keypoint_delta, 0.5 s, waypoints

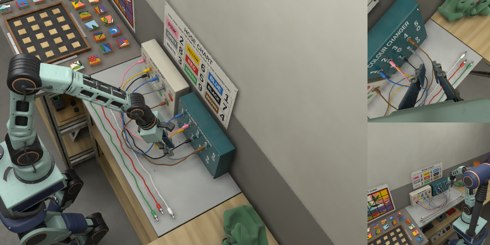R 28 1354 792, 42 91 -2, -7 1 -100, 24. Base. Camera 1543, 5 83 56, 100 -6 0

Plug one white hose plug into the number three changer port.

R503517393504501448465500460 B500500500
